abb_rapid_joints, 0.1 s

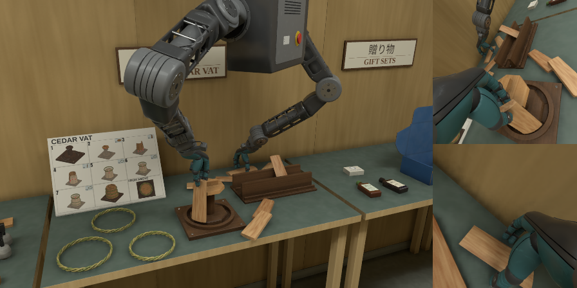R joints -41 13 -9 98 -41 -35 76, 218 -296 19, 0 0 -100, 87 -50 0, 69, tips 15 5 125, 23 89 125, 6 89 125, -10 41 66. L joints -31 72 -39 131 44 -30 -37, 130 207 178, -1 8 -100, -10 99 8, 7, tips 15 -37 123, 24 -59 125, 6 -59 124, -10 -43 56. Torso joints 746. Base. Camera -464 1096 692, 48 -81 -33, -86 -51 -1
T_ROB_R: MoveAbsJ [-40.9,12.9,-9.3,97.7,-40.9,-35.3,76.2], vmax, fine, tool0;
T_ROB_R: g_MoveTo 69.2;
T_ROB_R: Set_thumb [15.2,4.9,124.5];
T_ROB_R: Set_index [23.2,89.2,125.2];
T_ROB_R: Set_middle [6.2,89.0,125.4];
T_ROB_R: Set_ring [-9.7,40.6,65.6];
T_ROB_L: MoveAbsJ [-30.5,71.9,-39.0,131.1,43.6,-30.5,-36.8], vmax, fine, tool0;
T_ROB_L: g_MoveTo 7.3;
T_ROB_L: Set_thumb [14.9,-36.6,123.4];
T_ROB_L: Set_index [24.0,-58.5,125.0];
T_ROB_L: Set_middle [6.2,-59.3,124.3];
T_ROB_L: Set_ring [-10.1,-42.9,56.0];
Set_torso [746.0];
Set_base [0.0,0.0,0.0];

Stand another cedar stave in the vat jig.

T_ROB_R: g_MoveTo 69.0;
T_ROB_R: Set_thumb [15.2,5.0,124.5];
T_ROB_R: Set_middle [6.5,89.7,125.4];
T_ROB_R: Set_ring [-9.7,40.6,65.7];
T_ROB_L: MoveAbsJ [-30.6,71.9,-39.1,130.8,44.2,-29.6,-37.0], vmax, fine, tool0;
T_ROB_L: g_MoveTo 0.0;
T_ROB_L: Set_thumb [16.2,-56.5,115.4];
T_ROB_L: Set_index [21.9,-49.1,121.3];
T_ROB_L: Set_middle [5.3,-51.0,120.8];
T_ROB_L: Set_ring [-10.1,-43.0,56.1];
Set_base [-0.1,-0.1,0.0];
